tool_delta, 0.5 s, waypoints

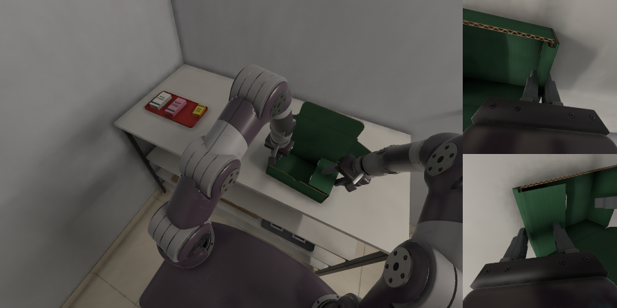R 364 645 358, -28 92 28, -77 -38 51, 52. L 187 678 478, 12 98 17, -83 1 56, 14. Base. Head 29 54. Camera 721, 0 81 58, 100 0 0

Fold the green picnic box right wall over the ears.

R497493531544487495492 L500500500500500500497 B500500500 E500500
